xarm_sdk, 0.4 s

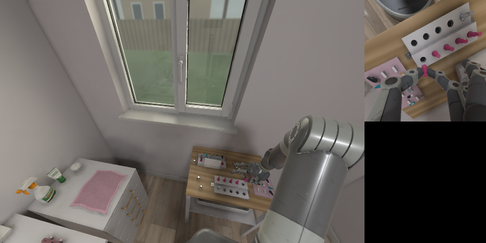R 552 -79 90, 7 17 -98, 33 93 18, 7, tips 0 -17 175, 30 96 175, 0 13 178, -30 108 170. Base. Camera 19 187 892, 74 28 -62, 35 -94 0
arm.set_servo_cartesian([552.4, -79.2, 90.0, 169.4, 0.5, 160.2])
arm.set_gripper_position(37)
arm.move_thumb(0.0, -16.9, 175.5)
arm.move_index(30.3, 95.6, 175.2)
arm.move_middle(0.0, 13.0, 178.1)
arm.move_ring(-30.3, 108.3, 170.1)
base.move(0.0, 0.0, 0.0)

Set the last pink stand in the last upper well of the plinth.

arm.set_servo_cartesian([538.6, -75.3, 77.0, 169.0, -0.1, 160.0])
arm.set_gripper_position(0)
arm.move_thumb(0.0, -4.1, 170.6)
arm.move_index(30.3, 95.2, 175.4)
arm.move_middle(0.0, -7.7, 169.0)
arm.move_ring(-30.3, 109.2, 169.3)
base.move(0.1, 0.0, 0.0)
